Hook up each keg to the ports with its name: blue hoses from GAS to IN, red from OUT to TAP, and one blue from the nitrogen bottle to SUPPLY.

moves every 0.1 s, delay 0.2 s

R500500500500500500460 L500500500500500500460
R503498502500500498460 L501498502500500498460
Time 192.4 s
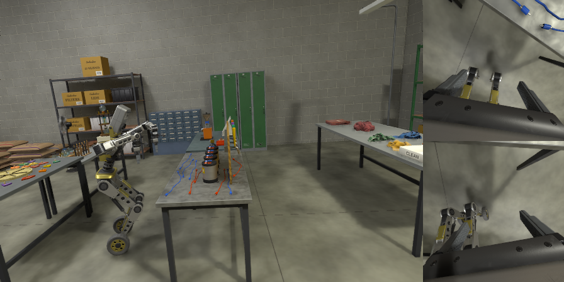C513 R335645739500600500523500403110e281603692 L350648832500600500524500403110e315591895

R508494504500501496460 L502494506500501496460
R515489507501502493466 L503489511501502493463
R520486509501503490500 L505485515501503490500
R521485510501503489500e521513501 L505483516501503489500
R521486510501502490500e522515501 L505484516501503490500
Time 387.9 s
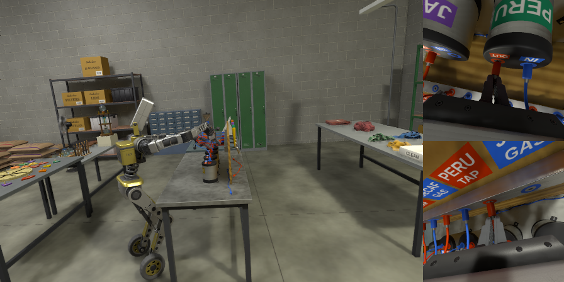C513 R506627767552580529499534406005e447590687 L486645813583550475530498596006e370618828

R526504491 L499543502502501510500
R526503492499504496500 L498541502
R526503492
hold
L498541502501500511500
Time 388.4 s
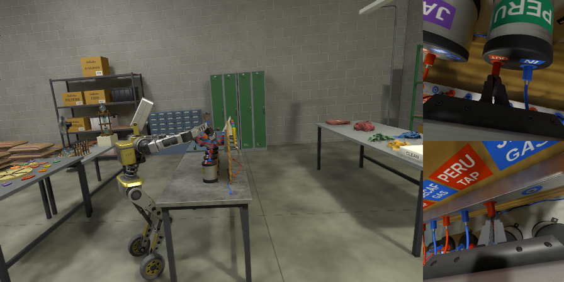C513 R507627767553580528499534406006e448590688 L486646813583550475530497595006e370618827

hold
hold
R517502495500503498500 L500527501501500506500
R509502498500502500500 L501514501500500503500
R503502500500501501500 L501506500499500502500
R499501501500500501500 L501499500499500500500
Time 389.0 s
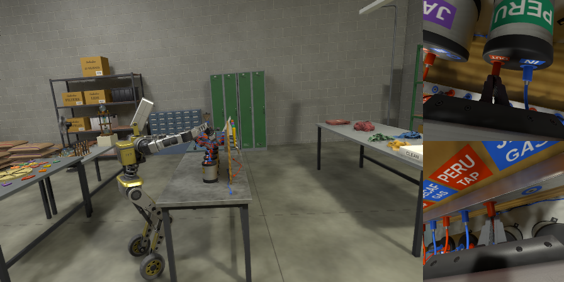C513 R507627767552581528499534406005e448590687 L487646813583550475530498595006e370618828

R500501500 L501498500
hold
R502500500 L500502500
R503500499 L500503500500500501500
L500503500
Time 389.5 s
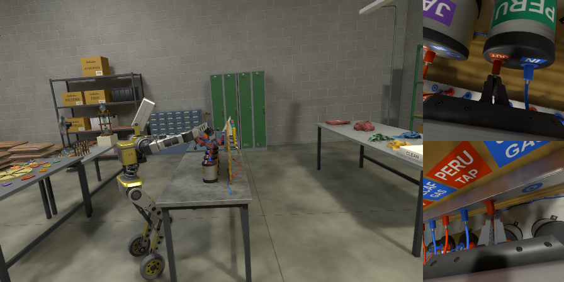C513 R506628767551581528498534406005e447590687 L487646813583550475530499595006e369618829

R503501500
hold
hold
R501501500500500500500
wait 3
R500501500
hold
hold
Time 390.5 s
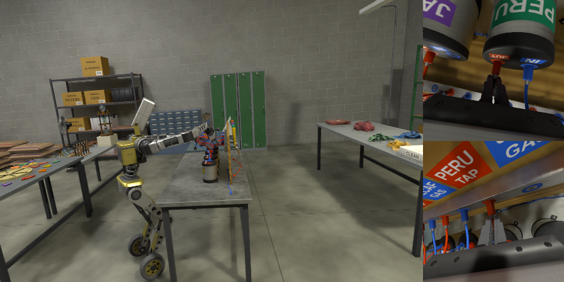C513 R506628767551582528498534406005e447590687 L487646813583550475530499595006e369618829

hold
R501500500500500500531 L500503500500500500531
hold
hold
L500499500
hold
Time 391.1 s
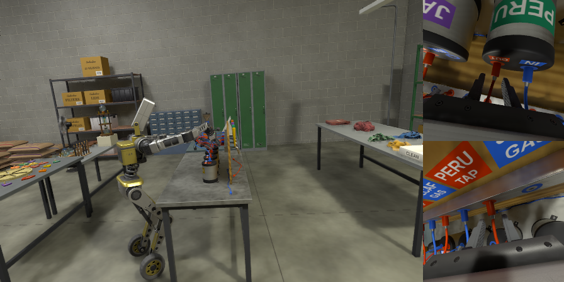C513 R506628767551582528498534406036e447590687 L487647813583550475530499595037e369618829

R499497500 L497499501
R498491499 L493498502
R495483498 L489497504
R492477497 L484496505
R488471497 L479496505
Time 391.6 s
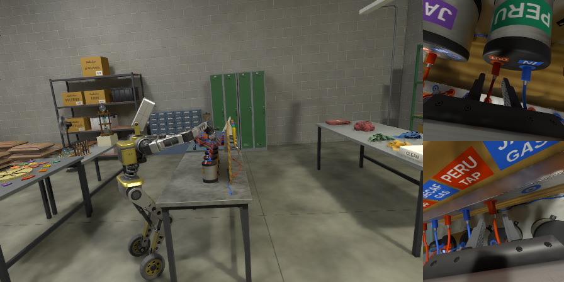C513 R505624767551581528498534406036e447588686 L484646814583550475530499595037e367618832

R484465497 L474496504
R474465497500501500500 L469497503
R462472498500502500500 L464499501
R454483500501505503500 L461502497500501501500
R451494501501510506500 L460504494501501501500
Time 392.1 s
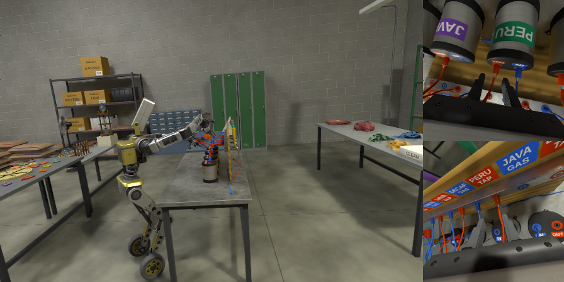C513 R495608765551581528497534406036e445582684 L471644816583550475529499596037e356615842

R451501501501514508500 L459507494503503503500
R451503502501515510500e495487507 L458508496505505506500
R451502502502515510500 L460508501507506507500
R451502501502516510500 L463508506508507508500
R452505499501516510500 L466509511509508510500
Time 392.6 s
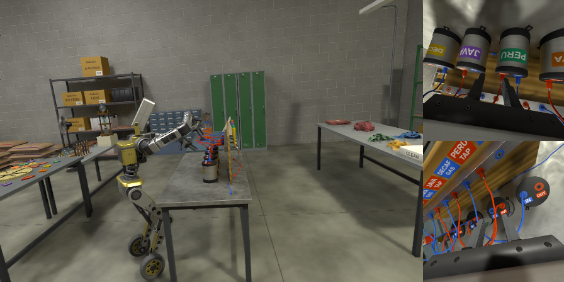C513 R465605765544588518469534411036e442574685 L446647814578558474535495593037e335613852

R454508495501516510500 L468508514509508510500
R462515487502516510500 L469507516509508509500
R474523477502516510500 L469507518509508509500
R491529470502516510500 L469507518509508510500e483489504
R507530469502515510500 L470507518509507510500
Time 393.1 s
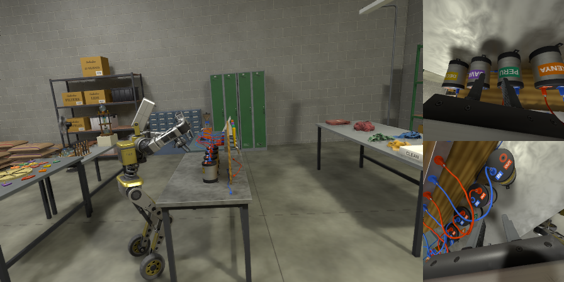C513 R443612759532594509438528427036e442574685 L427652821562574475550487586037e324609855

R517530469502515510500e502519469 L470506519509507509500
R522528470501516509500 L469507520509507509500
R524527470501515509500 L469507520509507509500
R525527470502514509500 L470507519509508510500
R527528469501511507500 L470506519509508510500
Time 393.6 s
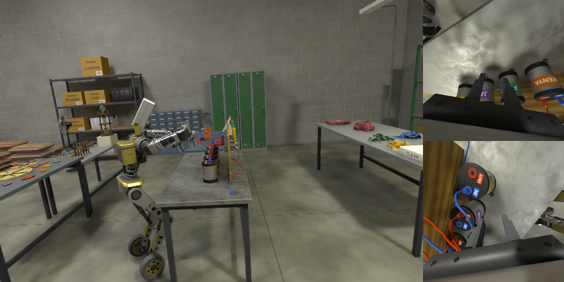C513 R452628742516599505415516449036e443585668 L410655832545588481564483575037e315605856

R529529468500507504500 L469506520509507509500
R529529468500503501500 L469506520509507509500
R529529468 L470506520509507509500
R530529468 L470506520509507509500
R530529468 L469506520509507509500
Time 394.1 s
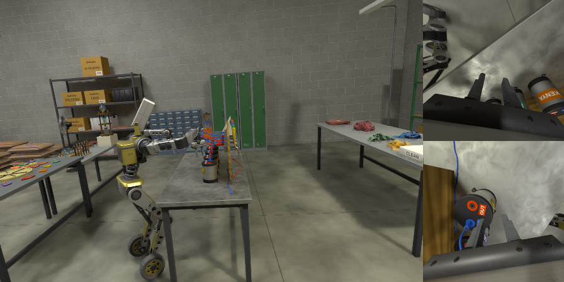C513 R466642727510599505409511460036e441594657 L394658841528596491576484563037e308604856

R529529468e492508486 L469505520509508510500
R530529469 L469505520509508510500
R532529470 L470505520509507509500
R532530471 L471505520509507509500
R534530474 L472504519508506508500
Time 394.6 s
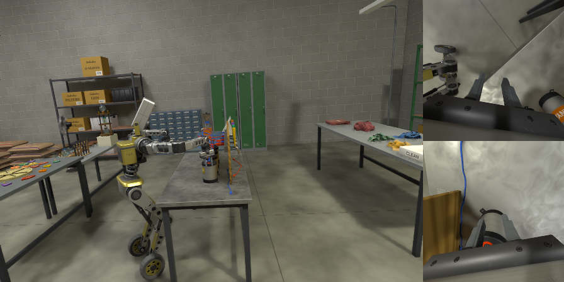C513 R483659709510599505409511460036e437600648 L377661852510599505586489549037e300604855

R536530478 L474504517507506508500
R536528482 L478503515507505507500
R536526486 L481503513506504506500
R533523491 L484502511505504505500
R528519495 L487502509504504504500
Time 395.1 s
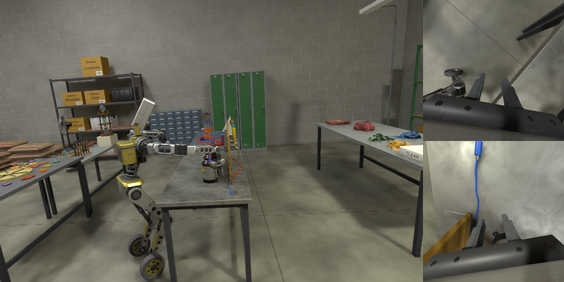C513 R505677696509599504409510460036e441606655 L362663862496598519593497537037e292605853

R522514498 L490502506503502503500
R517510500 L492501505502501502500
R511506501 L495500503501501501500
hold
L500500500
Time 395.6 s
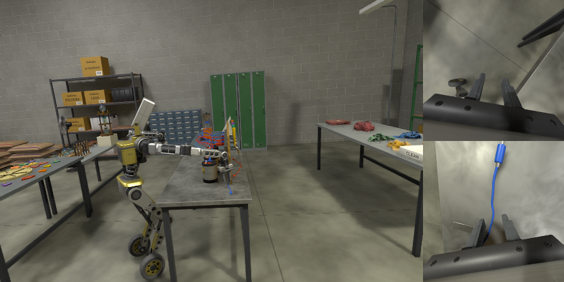C513 R516684694510599504409511460036e445611666 L356664865492597524594500533037e289605852

hold
R500500500500500500484
R500504500
R501511500500501500500
R502517500
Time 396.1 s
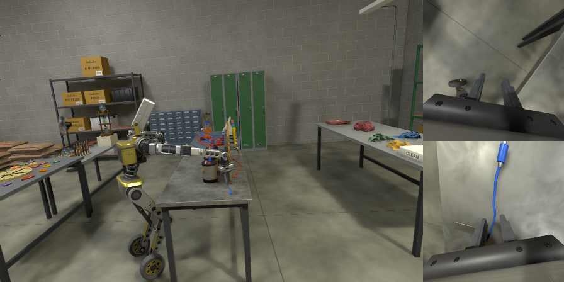C513 R516685694510599504409511460020e446612667 L356664865492597524594500533037e289605852

R501520500
R500518500
R500515500
R500512500
R500508500
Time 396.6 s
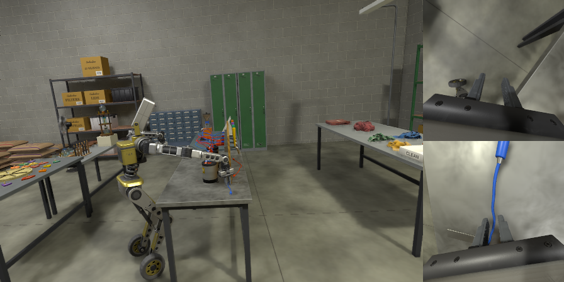C513 R517694694510599504409511460020e446617671 L356664865492597524594500533037e289605852

R500504500
hold
hold
R500501500500500501486
hold
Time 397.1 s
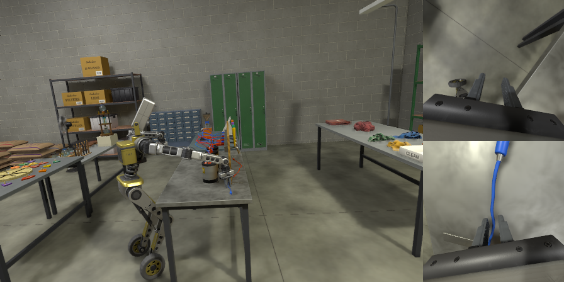C513 R517696694510599504409511460020e446618672 L356664865492597524594500533037e289605852

R501501500500500500500
R500500500
hold
R500500500500500500497
hold
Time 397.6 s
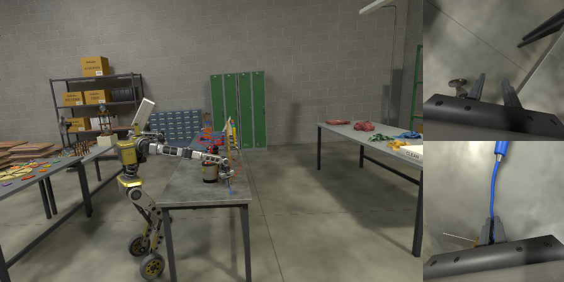C513 R517696694509599504409510460006e446618673 L356664865492597524594500533037e289605852

hold
R500500500500500500507
R500499499
R500492497
R500484494
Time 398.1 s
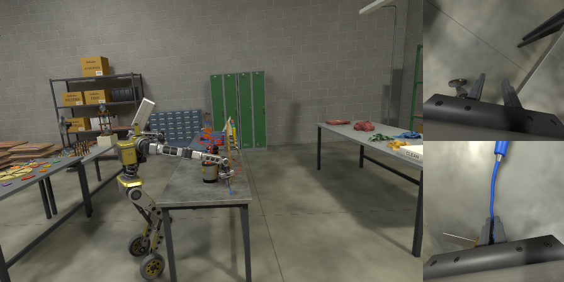C513 R517696694509599504409510461005e446618673 L356664865492597524594500533037e289605852

R499476491
R498468490501501500500
R495460491504502499500e491477472
R492454493508504498500
R488451495510505498500
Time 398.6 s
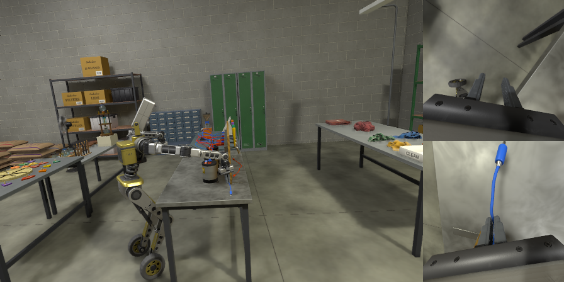C513 R516684690510599506408511461005e445613666 L356664865492597524594500533037e289605852

R484452496511505498500
R476457495512505498500
R467462493512506498500
R461466492512506498500 L500500500
R459469492511505499500
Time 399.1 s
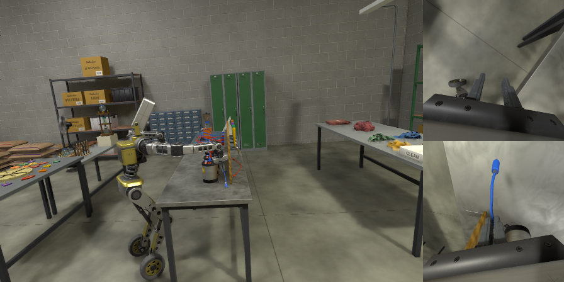C513 R504656686517595526406523476005e431604640 L356664865492597524594500533037e289605852

R458469493511505499500
R458468495511505498500
R459467498511505498500e463513480
R461466501509504499500e470514486
R462465505
